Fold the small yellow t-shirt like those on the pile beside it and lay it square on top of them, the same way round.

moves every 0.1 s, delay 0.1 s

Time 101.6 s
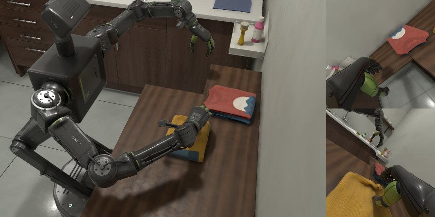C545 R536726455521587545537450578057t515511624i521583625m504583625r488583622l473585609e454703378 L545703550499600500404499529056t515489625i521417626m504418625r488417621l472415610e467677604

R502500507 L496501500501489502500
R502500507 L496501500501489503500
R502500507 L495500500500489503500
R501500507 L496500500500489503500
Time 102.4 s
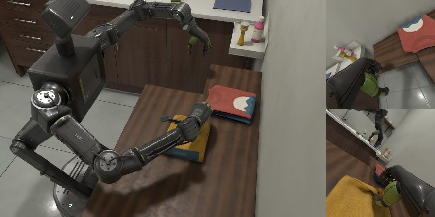C545 R539726462521587545537450578057t515511624i521583625m504583625r488583622l473585609e458703383 L542705551491600499400491498056t515489625i521417626m504418625r488417621l472415610e470676602

R501499507 L496500501500490503500
R501499507 L496500501500491504500
R502499507 L497500500500491504500
R502499507 L497501500500491503500
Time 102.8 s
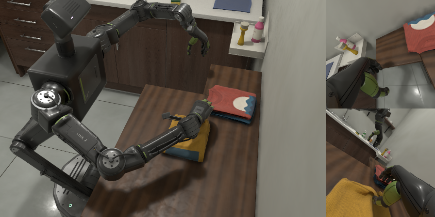C545 R540726465521587545537450578057t515511624i521583625m504583625r488583622l473585609e459703385 L541706551485599497403485483056t515489625i521417626m504418625r488417621l472415610e472676601

R501499507 L496501500500491503500
R501499508 L496500500500490503500
R501499507 L497500500500491503500
L498500500500495502500
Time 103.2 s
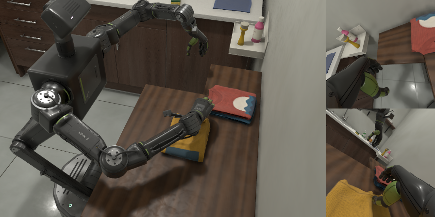C545 R541727469521587545537450578057t515511624i521583625m504583625r488583622l473585609e461703387 L540706551481598494407481469056t515489625i521417626m504418625r488417621l472415610e474675599

hold
hold
R499498500
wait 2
R499499499
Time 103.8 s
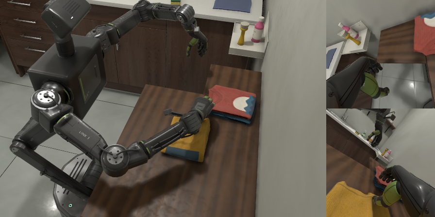C545 R541727469521587545537450578057t515511624i521583625m504583625r488583622l473585609e461703387 L540707551480598493408479467056t515489625i521417626m504418625r488417621l472415610e474675599

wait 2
R499497502t500494500i500505500m500506500r500506500l500505500e502495501
R500496505t500484500i500515500m500516500r500516500l500512497
R501495506 L499499500
R500496505i500509500m500509500l500508497
